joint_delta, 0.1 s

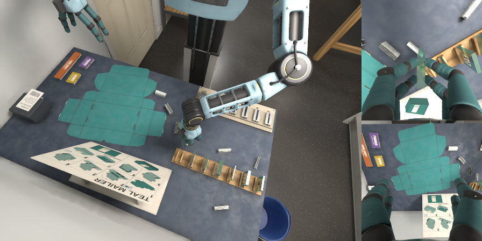R joints 92 93 -79 132 99 -100 -50, 333 -341 410, 0 0 -100, 0 100 0, 112, tips 19 -66 131, 19 66 131, -19 66 131, -19 -66 131. L joints 57 27 -86 81 -118 75 114, 471 106 121, 1 0 -100, 55 84 0, 9, tips 19 12 130, 19 -13 131, -19 -14 131, -19 11 131. Torso joints 882. Base. Camera 736 155 830, -41 -14 -90, -35 94 2

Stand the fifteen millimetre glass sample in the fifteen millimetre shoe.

Ri500500500m500500500r500500500 L502526481551501500416491t500483491i500528484m500527485r500473484 B500500500
